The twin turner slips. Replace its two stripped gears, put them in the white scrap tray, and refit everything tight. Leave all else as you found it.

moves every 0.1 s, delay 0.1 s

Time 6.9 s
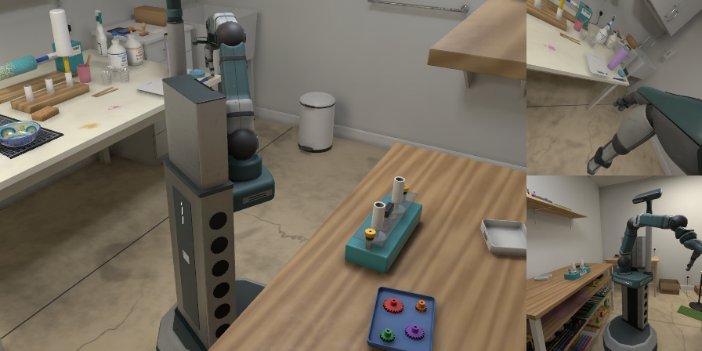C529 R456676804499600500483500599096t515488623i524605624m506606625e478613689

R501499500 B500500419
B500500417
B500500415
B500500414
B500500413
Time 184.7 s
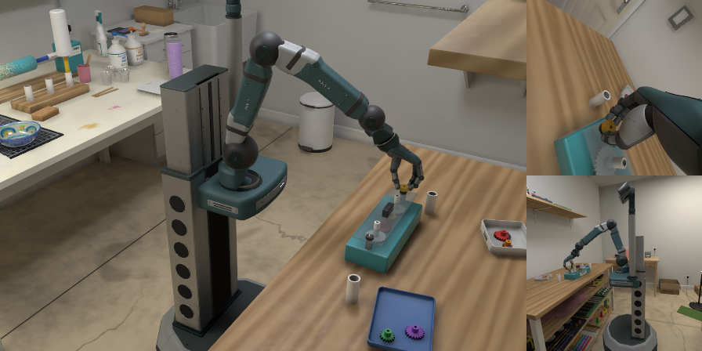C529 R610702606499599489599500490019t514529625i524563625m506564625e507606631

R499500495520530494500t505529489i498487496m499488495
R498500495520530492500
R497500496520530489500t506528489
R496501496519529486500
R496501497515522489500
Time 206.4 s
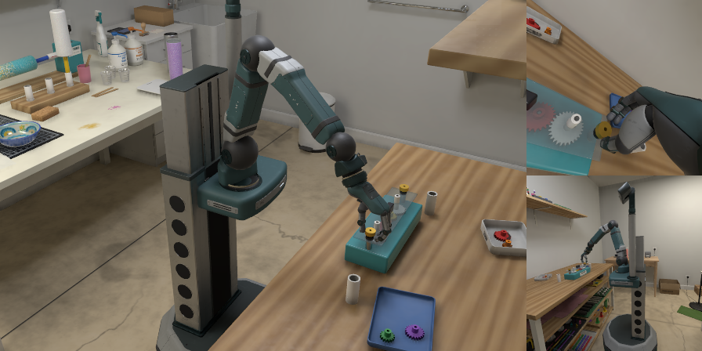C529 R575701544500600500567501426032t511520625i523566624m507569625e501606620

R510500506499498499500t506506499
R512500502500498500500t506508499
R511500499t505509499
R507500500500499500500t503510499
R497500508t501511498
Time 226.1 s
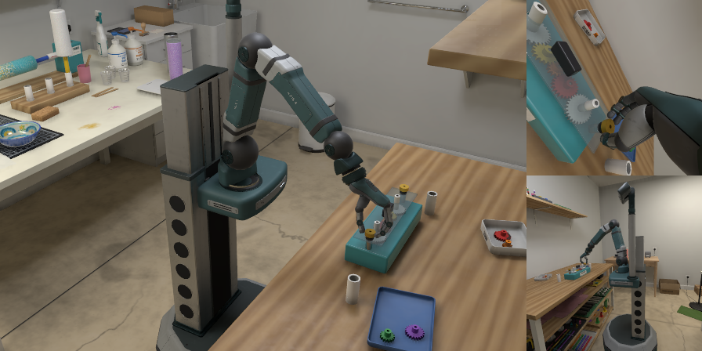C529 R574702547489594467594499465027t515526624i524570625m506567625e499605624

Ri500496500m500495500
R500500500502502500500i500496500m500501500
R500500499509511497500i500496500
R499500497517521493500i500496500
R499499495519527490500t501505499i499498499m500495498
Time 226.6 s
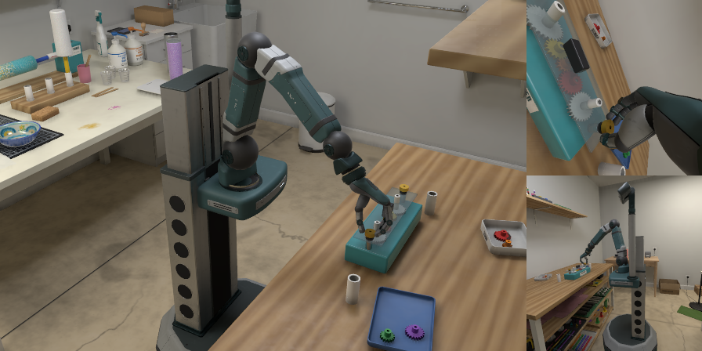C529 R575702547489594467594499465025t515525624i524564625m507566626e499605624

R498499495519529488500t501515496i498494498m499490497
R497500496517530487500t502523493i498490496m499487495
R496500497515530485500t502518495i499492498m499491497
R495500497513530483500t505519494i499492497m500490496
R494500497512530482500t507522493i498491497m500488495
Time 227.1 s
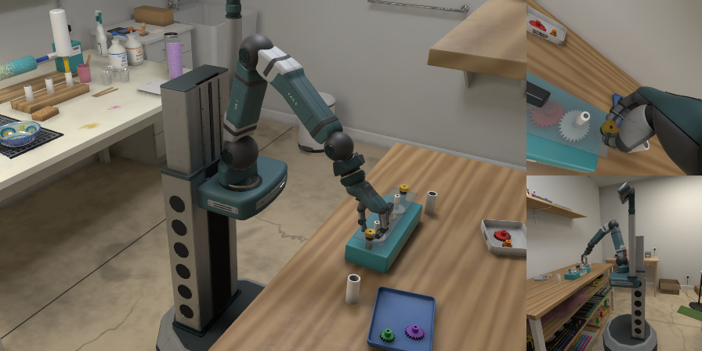C529 R575702547503600502564499423020t512528623i524562625m506564625e500606622

R493501498510529480500t507524492i498490496m499486494
R493502499508527479500m499485494
R495501499505517486500
R497501499t508523492i497489496
hold
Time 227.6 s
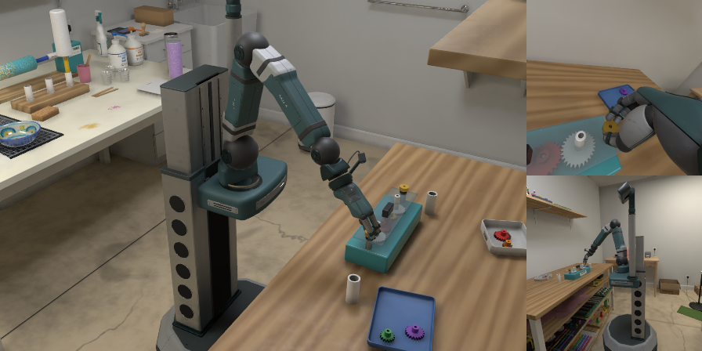C529 R574702547539592509523500403018t511530623i525562624m507564625e497605624

hold
Rt505512497i499495499m499493497
R499502500500497503500t500501500i501501501m500500499
R502502500496486513500t500498500i501504501m500502500
R504502500492473522500t500496500i501507501m500504500
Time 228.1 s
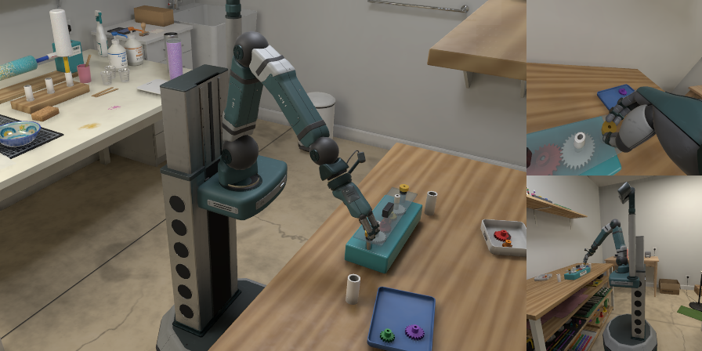C529 R574702547538592508523499403018t511529623i524559624m507565625e496605625

R506502501488465525500t501494500i500510501m500506500
R506503503485463524500t503494500i500512502
R505501503482462521500t503497501i499510501
R503500505480462518500t503505501i499498501m499495500
R503500506477463515500t502505500i500496500m499495500
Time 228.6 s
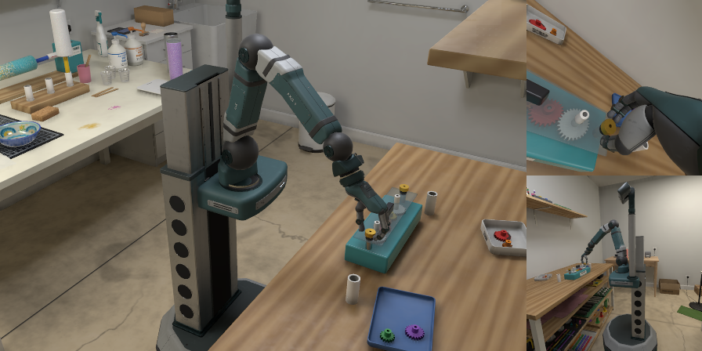C529 R574702547497600495573499432034t513522624i524572625m507571625e500606622

R502501506476467512500t501506500i500495500
R501501504484479507500t500505500i500494500m500495500
Rt500499500
R501500500500500500500i500495500m501500500
R500500500502503499500t500506499i500498499m500498499
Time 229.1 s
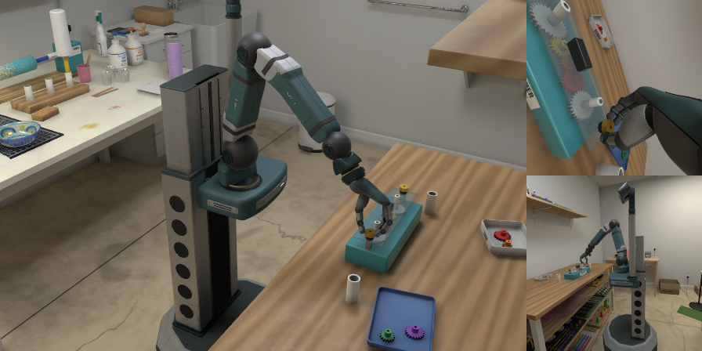C529 R574702547489592462596500472023t515527625i524565626m506565626e499605624

R499499498509511497500t501518496i499494498m500494498
R499499496517521493500t502527491i498489496m499488495
R499499495519527490500t503527490i498487496m499486494
R499499495518529488500t504527490i498487496m499485494
R498499496517530487500m499486495
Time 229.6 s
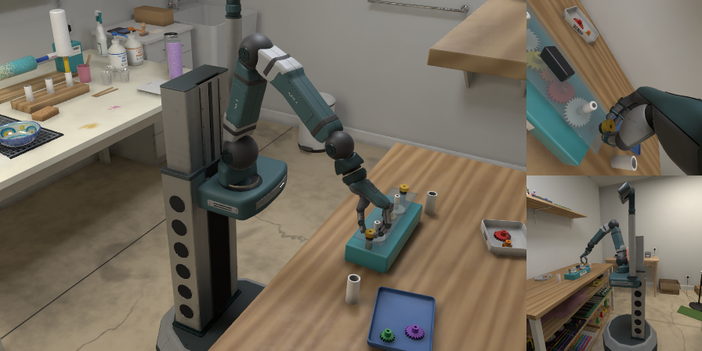C529 R574703547490598483585499448019t513530624i524563625m506564625e500606623

R497499496515531485500t507526490
R496500496513530483500t510526490
R495500497512530482500
R494501498510529480500
R494502498508527479500t513526491m500485494
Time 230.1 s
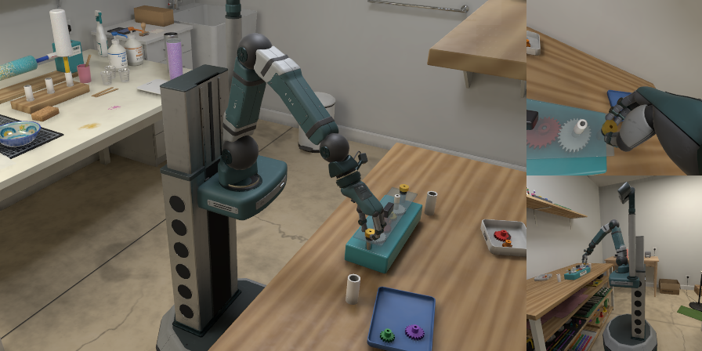C529 R574702547518598509546499411018t509530623i525562625m506565625e499605623

R495501499505517486500
Rt514525491i497487495
hold
Rt515525490
Rt512519494i497490497m499489495
Rt504507499i499497500m500496499
Rt500499500i500501500m500501500
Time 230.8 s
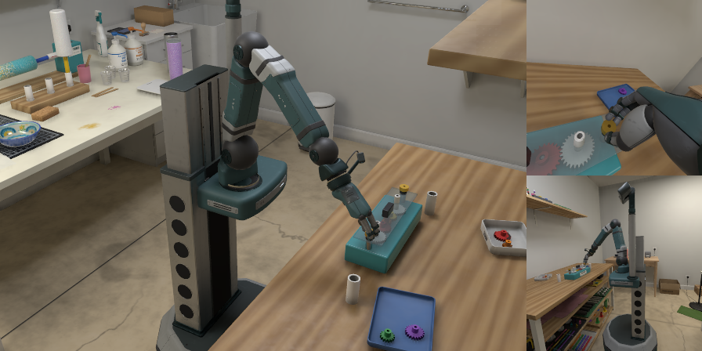C529 R573702547539592508522500402018t508530623i525564626m507564626e496605625

Rt500497500i500503500m500503500
Rt501495500i500505500m500505500
Rt504490501i500510500m500510500
Rt506490501i499509500m500508500
Rt505494501i499505500m500504500
R500499499t503499500
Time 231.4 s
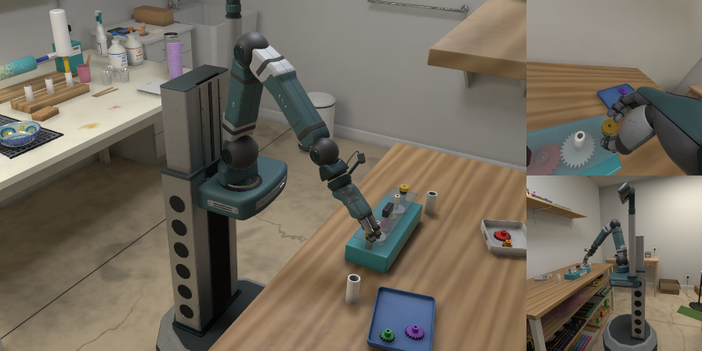C529 R574702547539592509522500402039t512520624i525574626m507574626e497605624

R500495499t502501500
R499491499
R498486498
R498484495499499502500t500496500i500504500m500504500
R495488486498497505500t500496500
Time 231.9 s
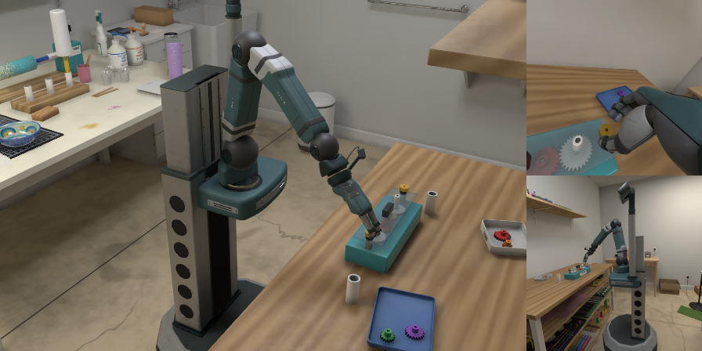C529 R573698546539592508522500402038t515520624i524574626m507574626e495605626

R491496475496495508500
R488504465495493511500
R485508459495491513500
R484510456495490514500
R483510456495490514500
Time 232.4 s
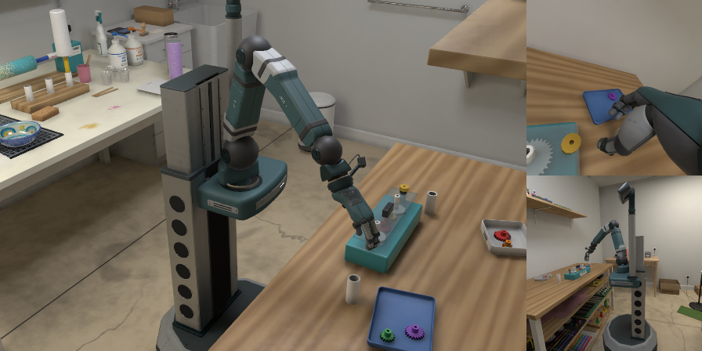C529 R567698530520598505534498406046t515517624i524578626m507578626e499606619

R484509461496491512500
R486507468496492510500
R490505477497494507500
R494503485498496504500
R496501493499498502500
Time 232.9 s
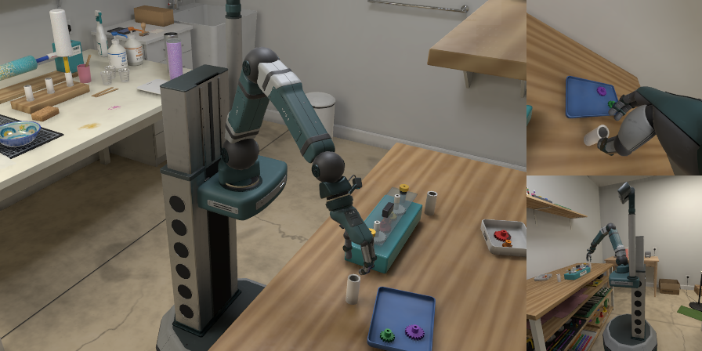C529 R560702513501600501547500412046t515517624i524578626m507578626e503611606

R498500498
hold
hold
R500505499
R499511499
R499518499
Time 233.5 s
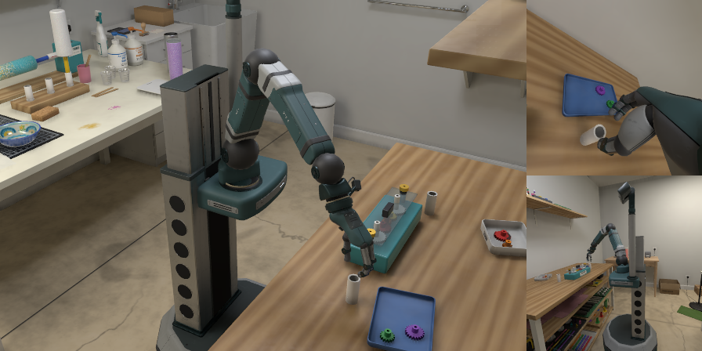C529 R559703512500600500548500412046t515517624i524578626m507578626e504611605

R500524499
R500526499
R500525500t500507500i500493500m500493500
R500520501t500513500i500487500m500487500
R500514500i500487500m500487500
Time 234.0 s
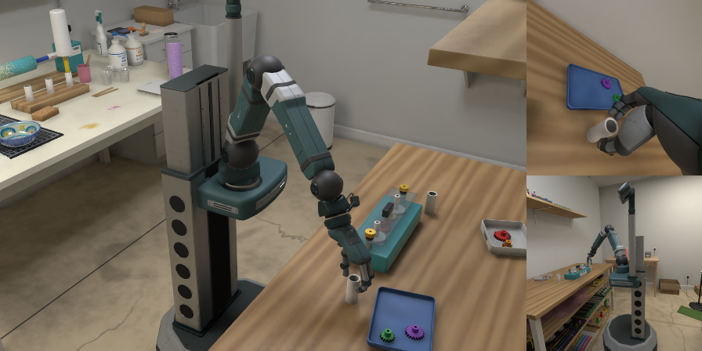C529 R559715512500600500548500412044t515517624i524577626m507577626e506614600

R500507500i500494499m500495499
Rt501507498i499496499m499496498
Rt502519494i498491497m499491496
Rt504529488i497485495m499485494
R500499500t503530488i498484495m499485494
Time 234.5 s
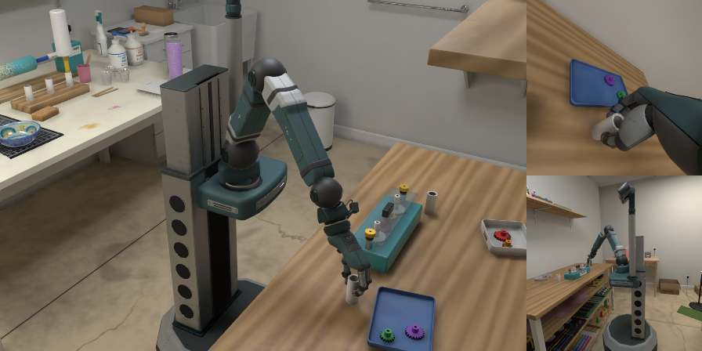C529 R559718512500600500548500412024t515528624i524566625m506567625e507615598

R500494500t503530488i498483494m499484493
R500486501
R502474505500499500500
R506464512500498500500
R511458522500496500500
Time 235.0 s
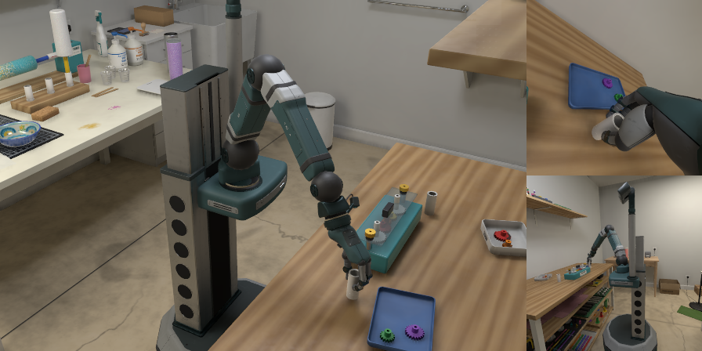C529 R559713513500600500548500412020t515530624i525565625m505565625e506613601

R515456532500494500500
R518459539500492500500
R520462542501492500500
R521463543501491500500
R521464544501490500500
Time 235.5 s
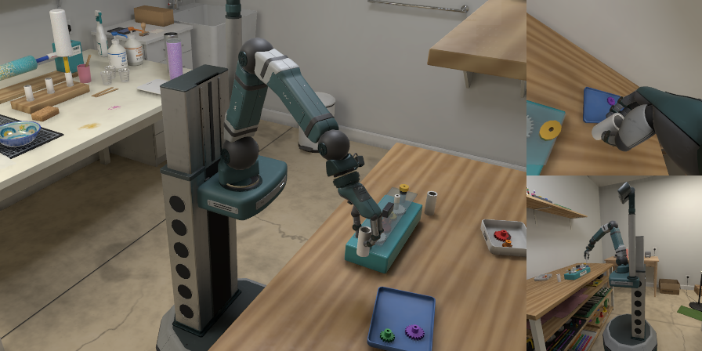C529 R567691529500600499558499418020t515530624i525565625m505565625e500607618

R522466545501490500500
R522471544501490500500
R520483540501491500500
R517498534500492500500
R513517524500494500500
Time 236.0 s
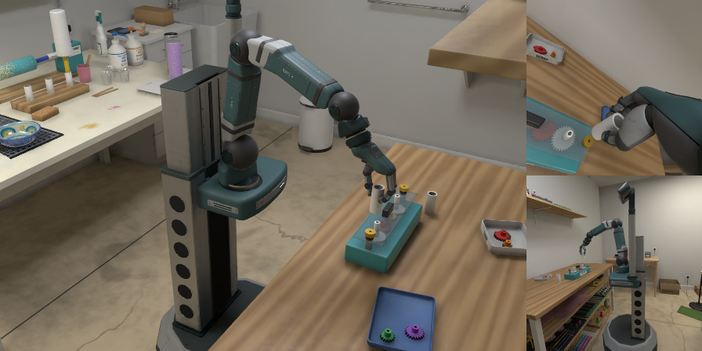C529 R577676551500600500571500430020t515530624i525565625m505565625e493604630

R509529516501497500500
R505527508501499500500
R502518504
R500509502
hold
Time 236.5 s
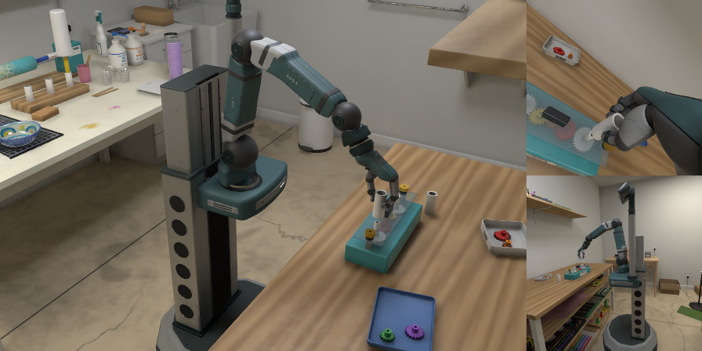C529 R581686558500600500575500434020t515530624i525565625m505565625e494604629

hold
hold
R500503500t504536483i496479492m500482492
R500507500500500499500t504538482m500481491
R500509500t505539481i496477492m500479491
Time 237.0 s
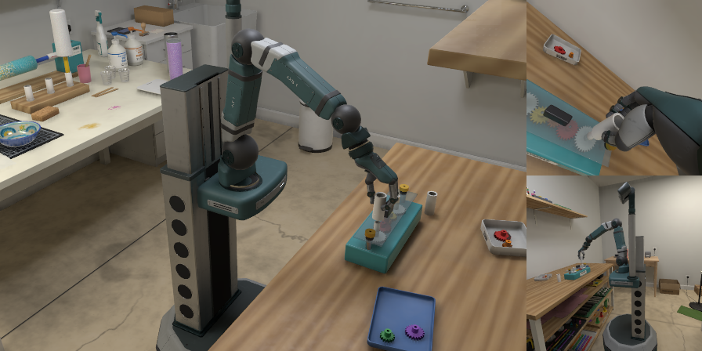C529 R581688558500600500575500434020t514530624i525565625m505565625e494604629

R500509500499500499500
R500509500
R500509500
R500508500
R500506500t507536483i494481492m500481491
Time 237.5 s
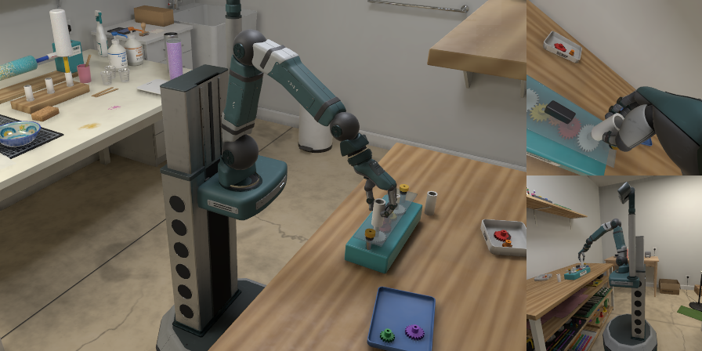C529 R581693558501600499575499434019t512529624i526563625m506565625e496604628

Rt507534485i495482493m500482492
R500501500t507533486i495483493m499483493
Rm498484493
Rt507533486
Rm499483493
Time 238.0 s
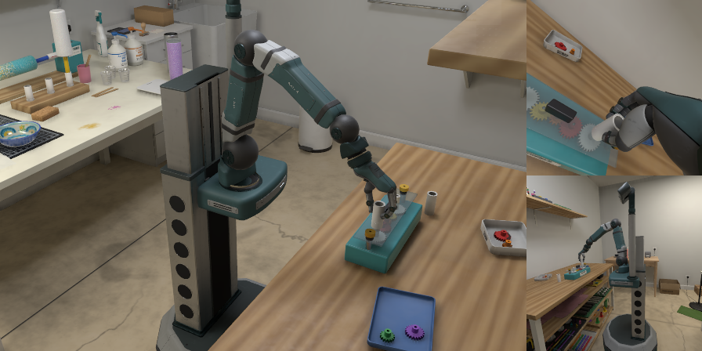C529 R581694558501600499575499434021t513529624i524564625m506565625e496604628

R500502500t507536484i497481493m499482492
R500505500t507537483i497479492m499481492
R500508500t507538482m500481491
R499510500
R499513500
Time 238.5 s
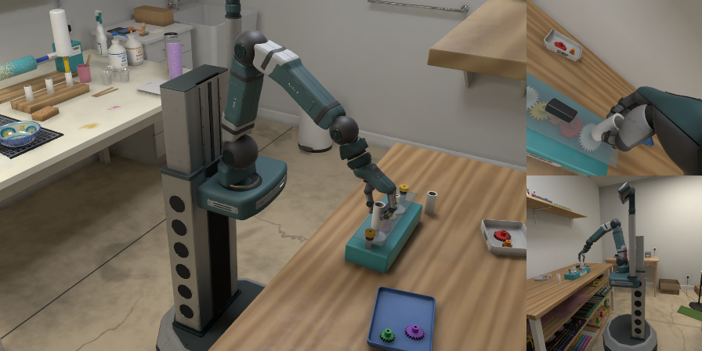C529 R581695558502600499575498434020t514529624i523564625m506564625e497605627

R500516501
R500518501
R500519501t505539481m498480491
R500518502t505541480
R499515502i497479492m499480491
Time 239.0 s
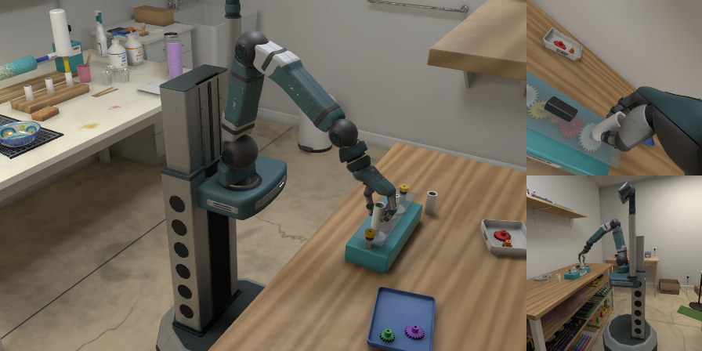C529 R581697558502600498575497434020t515529624i523564625m505564624e497605627

R499509500
R499505500
R500500501
R500496501
R500493501
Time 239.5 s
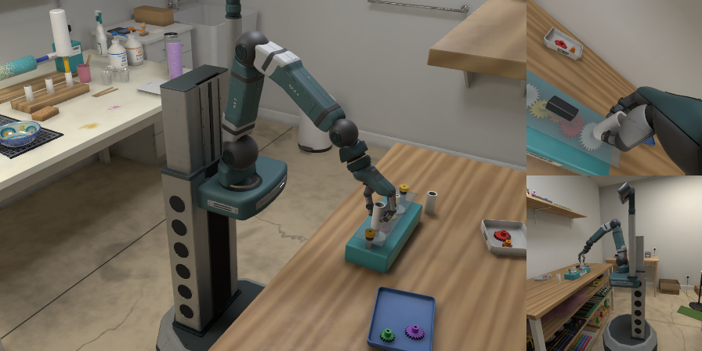C529 R581697558501600499575498434020t514529624i524564625m506564625e497605627

R500491501t506539481
R500494500
hold
Rt505538482i497480492m500481491
hold
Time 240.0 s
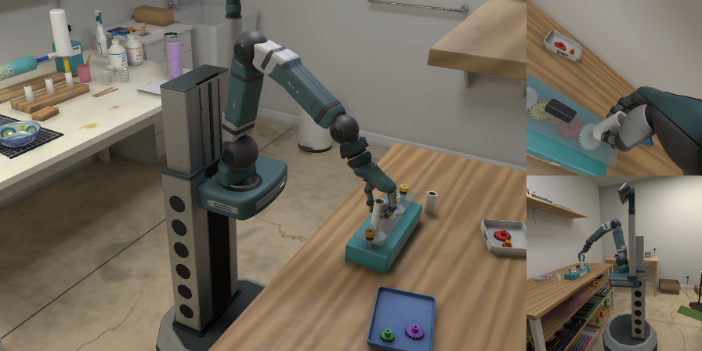C529 R581694558501600499575499434020t515529624i524564625m506564625e496605628

hold
hold
R500500501t505537483m498481491
R500501501
R500504501i497481493
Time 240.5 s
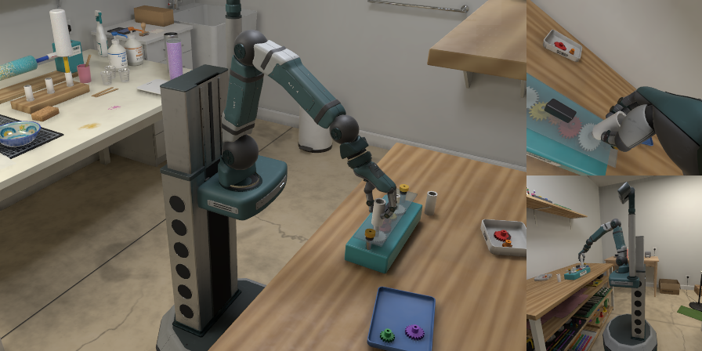C529 R581694558501600499575498434020t515529624i524564625m507564625e496604628

R500507501
R500508500
R500509500
R500509501t505536484i495482493
R500511501
